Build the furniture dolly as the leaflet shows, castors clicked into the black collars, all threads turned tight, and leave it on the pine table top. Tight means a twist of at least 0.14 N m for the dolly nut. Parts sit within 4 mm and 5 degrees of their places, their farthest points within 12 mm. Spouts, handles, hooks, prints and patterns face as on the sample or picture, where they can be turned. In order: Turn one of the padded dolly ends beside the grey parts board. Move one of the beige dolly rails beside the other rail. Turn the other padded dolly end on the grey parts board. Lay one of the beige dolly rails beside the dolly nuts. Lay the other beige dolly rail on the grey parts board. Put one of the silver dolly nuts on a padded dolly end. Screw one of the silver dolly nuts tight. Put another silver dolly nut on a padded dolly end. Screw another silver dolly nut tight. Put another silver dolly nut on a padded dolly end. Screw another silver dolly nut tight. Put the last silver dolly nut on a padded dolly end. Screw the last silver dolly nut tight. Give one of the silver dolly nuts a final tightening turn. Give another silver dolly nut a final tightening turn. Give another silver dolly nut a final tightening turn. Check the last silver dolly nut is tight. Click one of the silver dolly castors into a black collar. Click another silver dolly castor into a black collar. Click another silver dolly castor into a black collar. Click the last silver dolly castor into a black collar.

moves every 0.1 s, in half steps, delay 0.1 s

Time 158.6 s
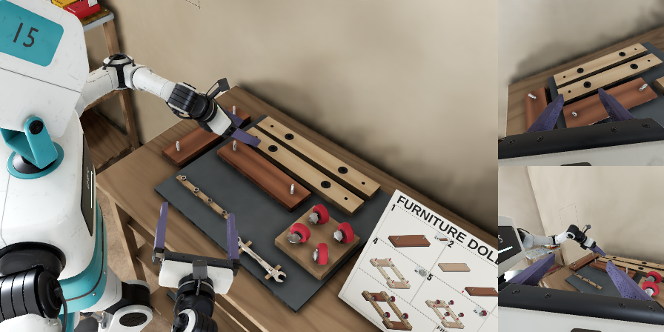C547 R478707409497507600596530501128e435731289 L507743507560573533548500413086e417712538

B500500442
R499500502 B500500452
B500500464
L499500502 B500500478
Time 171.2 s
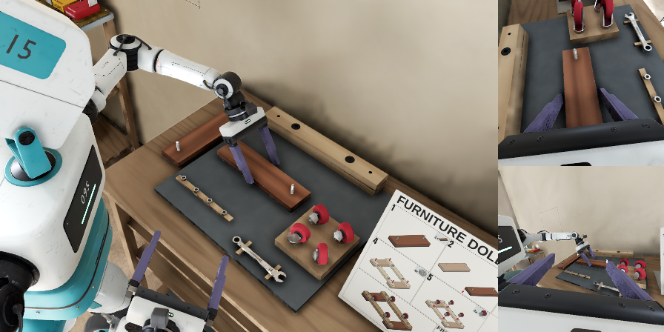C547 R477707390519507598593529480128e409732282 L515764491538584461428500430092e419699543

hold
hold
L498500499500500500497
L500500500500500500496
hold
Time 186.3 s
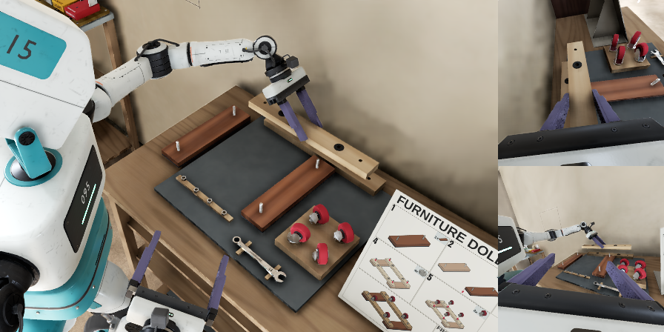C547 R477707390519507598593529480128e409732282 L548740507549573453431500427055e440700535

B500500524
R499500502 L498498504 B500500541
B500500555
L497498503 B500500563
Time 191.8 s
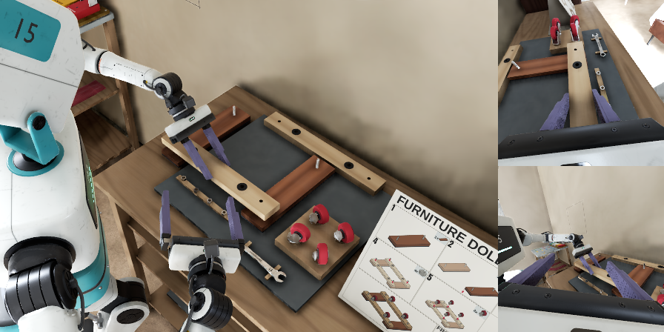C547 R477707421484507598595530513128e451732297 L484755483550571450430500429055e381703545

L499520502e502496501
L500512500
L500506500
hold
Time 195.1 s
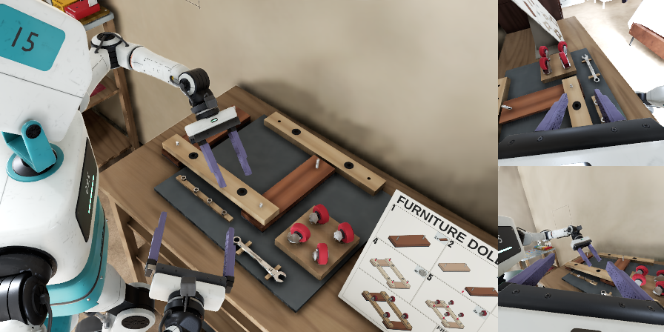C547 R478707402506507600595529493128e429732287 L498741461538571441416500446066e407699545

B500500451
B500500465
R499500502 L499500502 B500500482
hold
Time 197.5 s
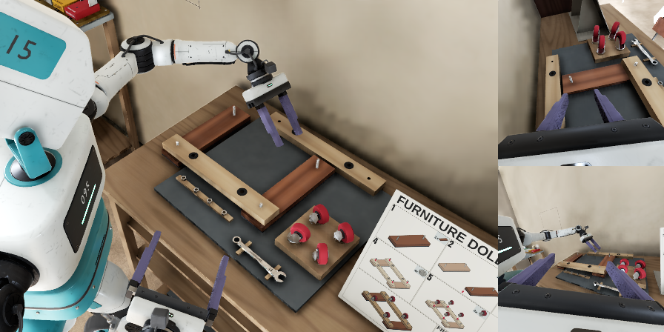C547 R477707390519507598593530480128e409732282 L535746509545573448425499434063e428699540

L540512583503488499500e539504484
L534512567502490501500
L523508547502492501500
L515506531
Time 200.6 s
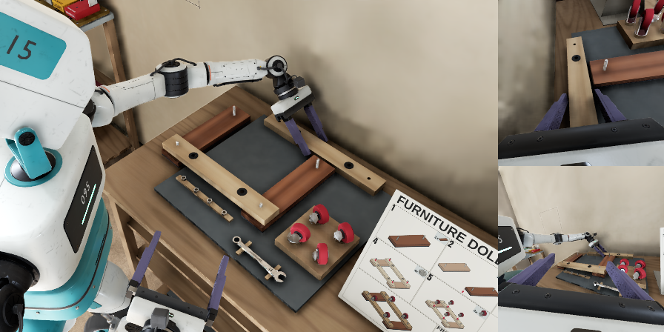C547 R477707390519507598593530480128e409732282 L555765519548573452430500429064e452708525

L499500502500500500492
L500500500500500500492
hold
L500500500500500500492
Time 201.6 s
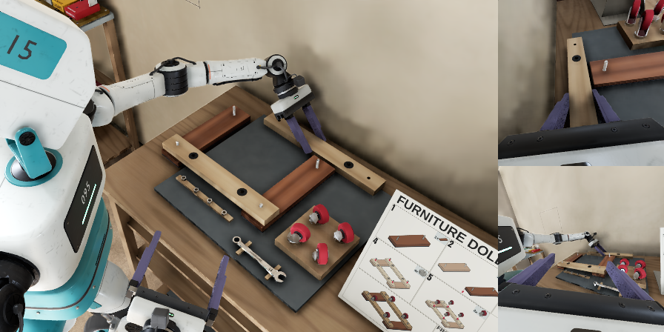C547 R477707390519507598593530480128e409732282 L555763519548573452430499429055e452708526

L478440506
L462432512499500497500
L442430518
L423438521497502497500
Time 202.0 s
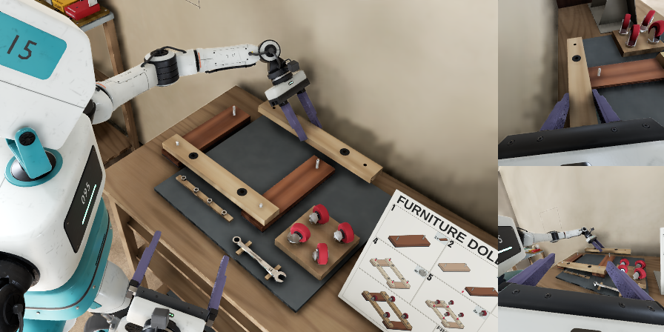C547 R477707390519507598593530480128e409732282 L549751521549573453430500428055e445703532

L409456524
L404476526494502498500
L411502524
L425520522
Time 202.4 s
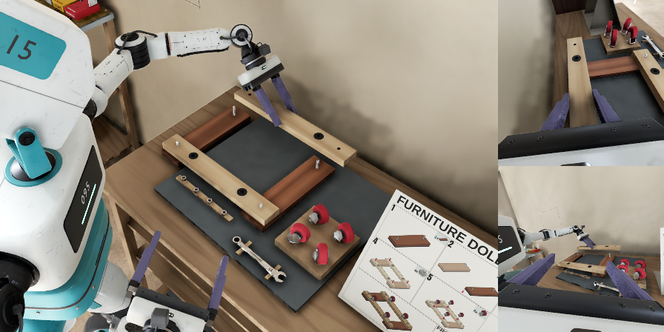C547 R477707390519507598593530480128e409732282 L529743526550571451430500429055e425697542

L448530514
L470528509498500499500
L488520503
L497512503
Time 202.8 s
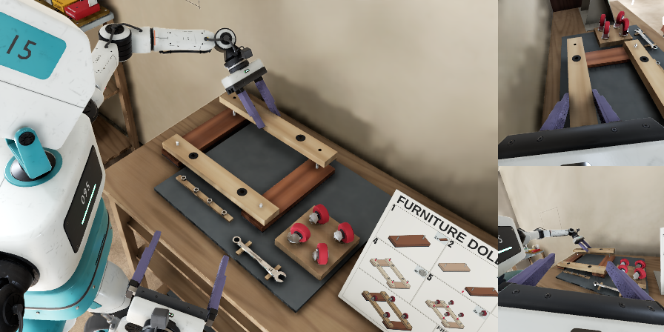C547 R477707390519507598593530480128e409732282 L519749529550571450430500429055e414692544

hold
hold
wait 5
L499500497
L499504497
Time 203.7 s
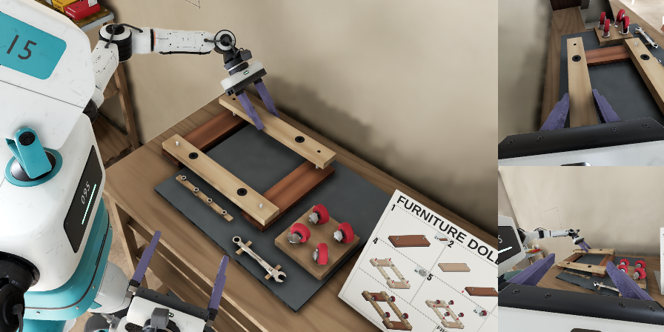C547 R477707390519507598593530480128e409732282 L519750529550571450430500429055e413692544

L498508499
L497512501
L500512500
L500508500
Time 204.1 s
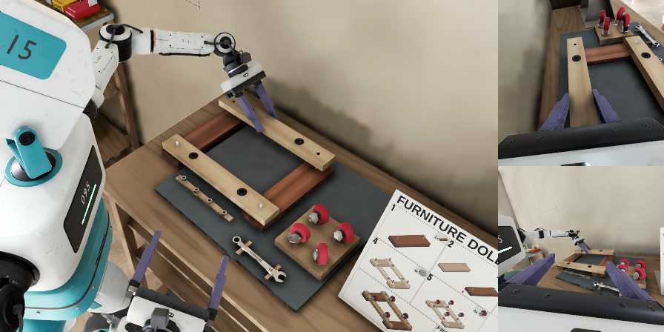C547 R477707390519507598593530480128e409732282 L519753529550570450430500429055e413692544

hold
hold
hold
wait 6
L497502501
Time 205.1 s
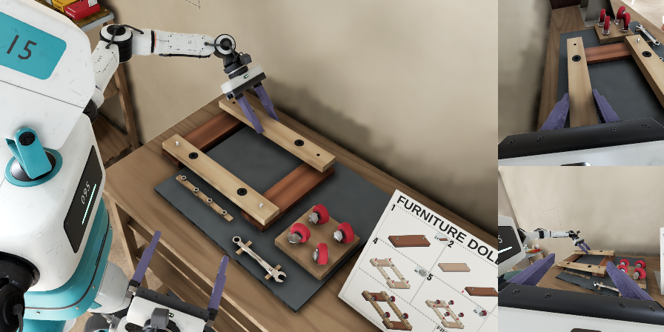C547 R477707390519507598593530480128e409732282 L519753529550570450430500429055e414693544

L497508501
L497516501
L499524502
L499524502
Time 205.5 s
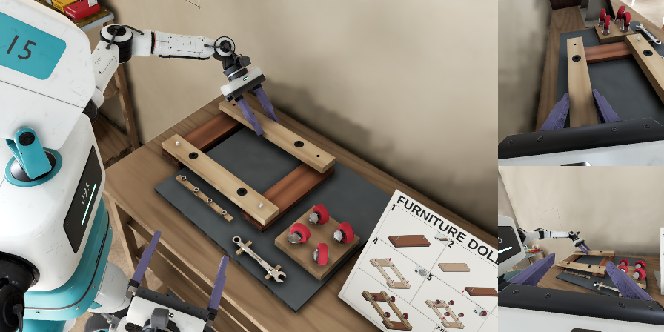C547 R477707390519507598593529480128e409732282 L519756529551570449430500429055e414693544

L497522501
L497516501
L497508501
L497504501
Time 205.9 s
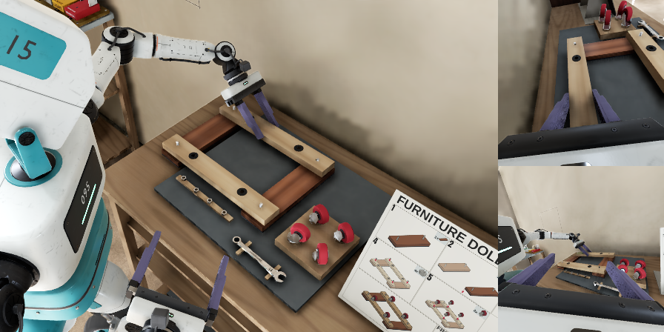C547 R477707390519507598593530480128e409732282 L519759529551570450430500429055e415694544

hold
hold
hold
L500502500500500500511
hold
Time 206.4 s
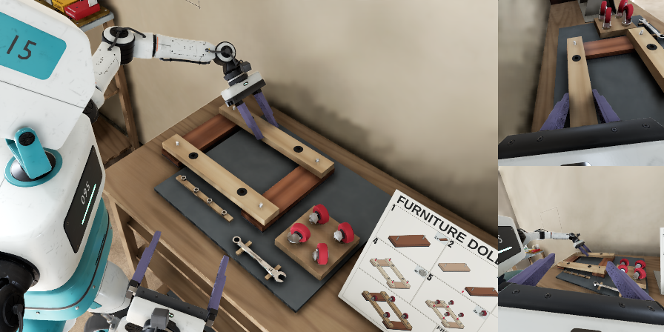C547 R477707390519507598593530480128e409732282 L519760529550571450430500429055e415694544

L500500500
hold
hold
hold
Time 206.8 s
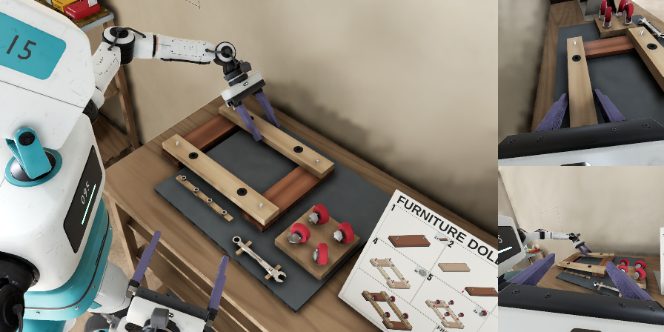C547 R477707390519507598593529480128e409732282 L519760529550571450430500429066e415694544

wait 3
L500492500
L500482500
L497470497502498501500
L492460492504494502492
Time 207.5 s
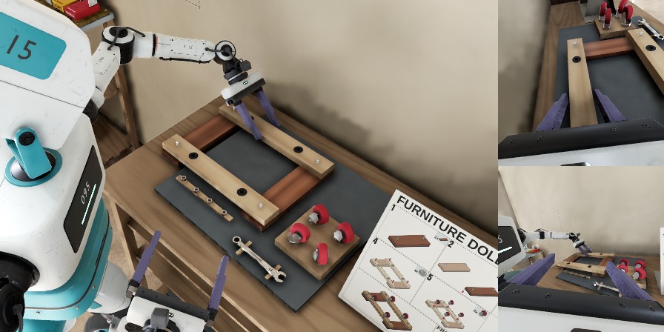C547 R477707390519507598593529480128e409732282 L519758529550571450430500429066e414694544

L487454485505488504500
L480456476505482509500
L471466468508476512492
L464474462510472513500
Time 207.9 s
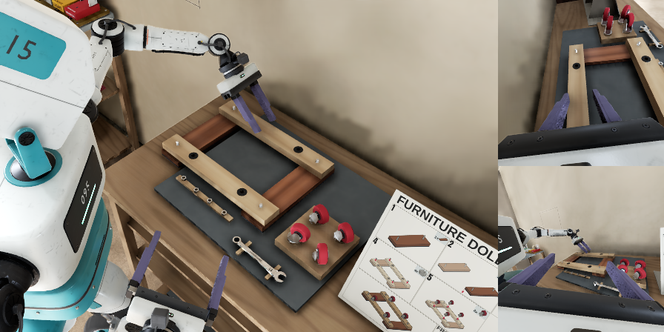C547 R477707390519507598593529480128e409732282 L516749526551574457436500423058e408688545

L461482459509470515492e464474497
L460486456507470518500
L460490456507470518492
L457494457506468520500
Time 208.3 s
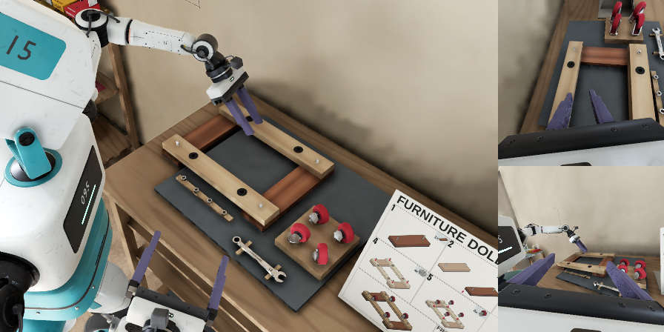C547 R477707390519507598593530480128e409732282 L508745517550583475455500411042e400681544

L457496457505468519492
L459496458503468519500
L458500456503468519496
L458502456502468520500
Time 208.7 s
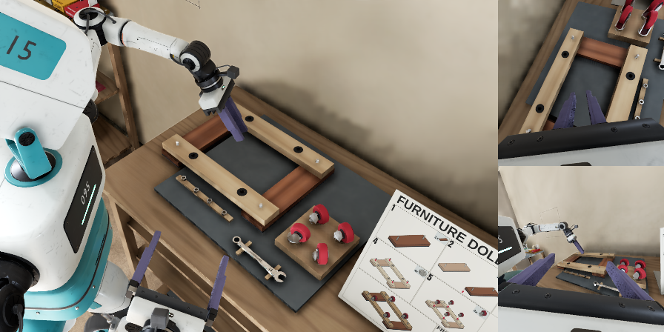C547 R477707390519507598593529480128e409732282 L499744508542590490477500403026e401681544

L456504455500470520500
L456506455500470520500
L456510455500468520500
L456512455498468521500
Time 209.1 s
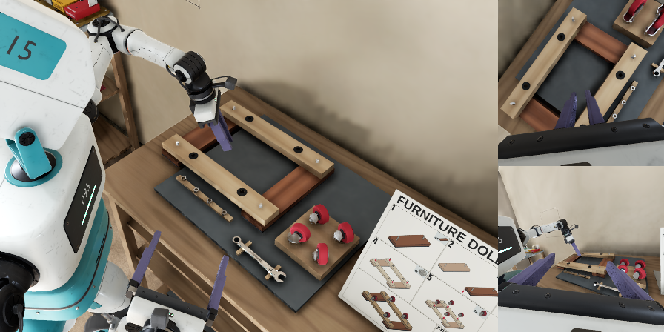C547 R477707390519507598593529480128e409732282 L489744498530595500500500400022e410688545

L455514454496468520500
L455516452496468520500
L456520450496470520500e553532484
L456522450494470519500e545528482
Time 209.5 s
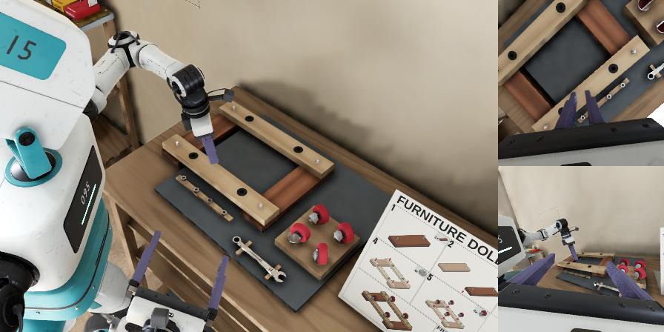C547 R477707390519507598593529480128e409732282 L479747488516599503524499403022e422698542

L460524456495472517500e535524485
L466526463494478515500e523522488
L477520473496484509500e514514493
L486514483498490506500e505512498
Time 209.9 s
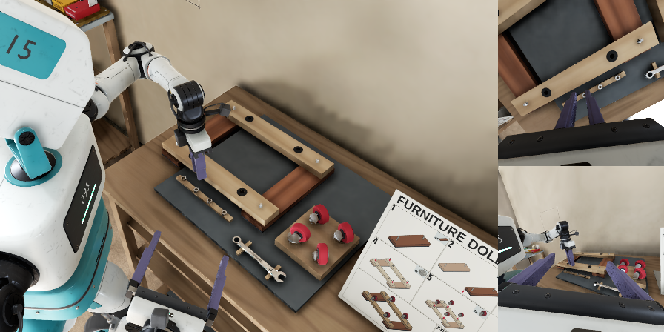C547 R477707390519507598593530480128e409732282 L471752479503600501543500410022e430703539

L494506493498494504500e503502499
L498502499e499498502
L500500500e500500500
Le500502500
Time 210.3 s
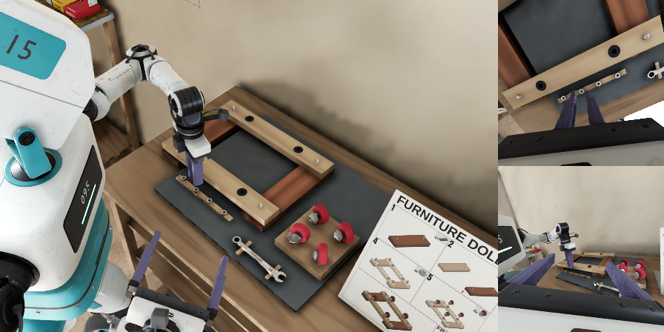C547 R477707390519507598593530480128e409732282 L469754476500600500548500412022e431704539

hold
hold
hold
L500504500500496500500
L500510500500490500500
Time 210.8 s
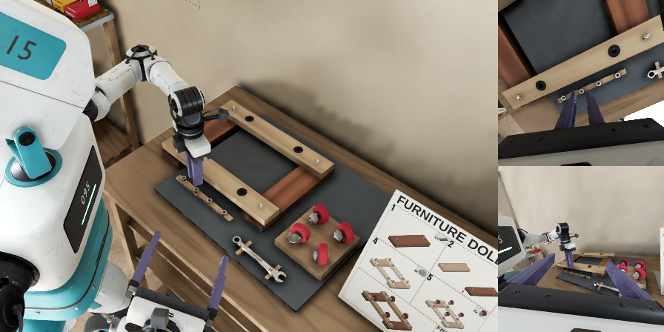C547 R477707390519507598593529480128e409732282 L469754476500600500548500412022e431705538

L500518500500480500500
L498524499498474499500
L498528499498470499500
L498528499500472500500
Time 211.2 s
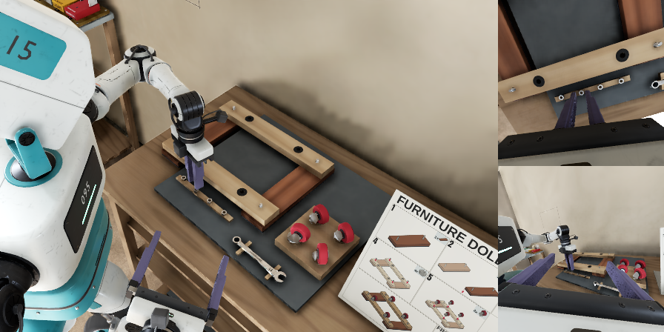C547 R477707390519507598593529480128e409732282 L468759476500600500562500421022e430705539

L501526498500480500500
L501524498501486498500
L498518499
L498510499
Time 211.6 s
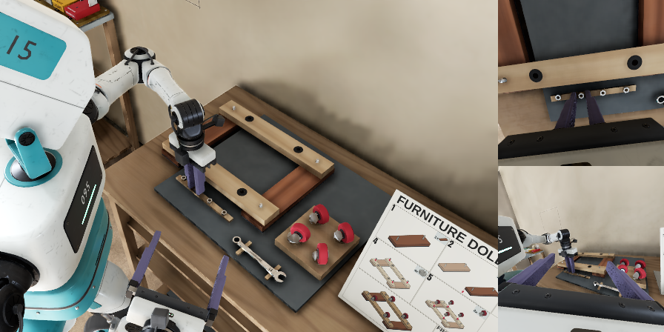C547 R477707390519507598593529480128e409732282 L468764476500600500572500431022e429706539

L500504500
hold
hold
L500500500500500500495
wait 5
